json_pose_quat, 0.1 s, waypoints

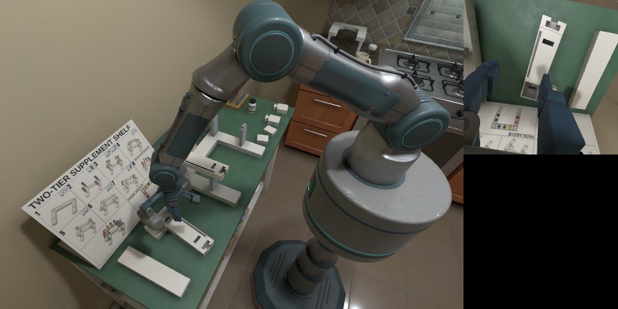R 520 318 120, -1 -1 -100, 10 99 -1, 68. Base. Camera 205 615 844, 29 -63 -72, -89 -45 4
{"arm": {"position": [0.520, 0.318, 0.120], "rotation": [0.003, -0.051, -0.999, 0.006], "gripper": 0.068}, "base": [0.000, 0.000, 0.000]}

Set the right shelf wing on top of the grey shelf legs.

{"arm": {"position": [0.514, 0.342, 0.083], "rotation": [0.001, -0.029, -1.000, 0.002]}, "base": [0.000, 0.001, 0.000]}
